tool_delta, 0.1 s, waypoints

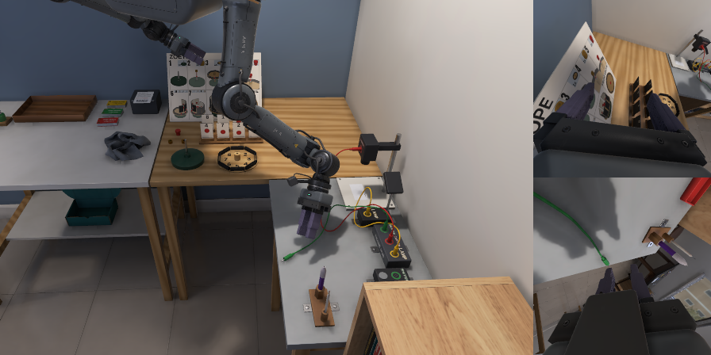R 129 811 778, -25 73 -63, 52 -44 -73, 30. L -262 603 1572, 85 52 -3, 3 -10 -99, 94. Base. Camera 897, 1 62 79, 100 -2 0

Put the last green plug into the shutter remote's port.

R492496511510491489504 L500500500 B500500500
